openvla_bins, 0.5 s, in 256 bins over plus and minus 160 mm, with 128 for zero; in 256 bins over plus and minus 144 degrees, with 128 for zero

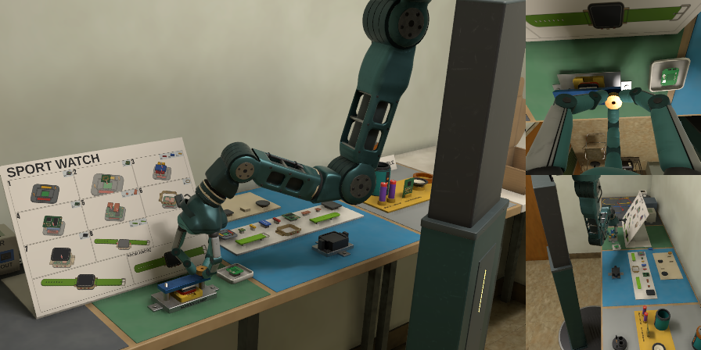R -126 193 1403, -4 94 33, 99 0 12, 19, tips 0 -18 150, 16 9 150, -15 9 150. Base. Camera 694, 5 -95 -32

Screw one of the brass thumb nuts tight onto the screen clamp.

128 128 128 127 151 136 6 128 134 124 122 124 122 134 125 122 128 128 128
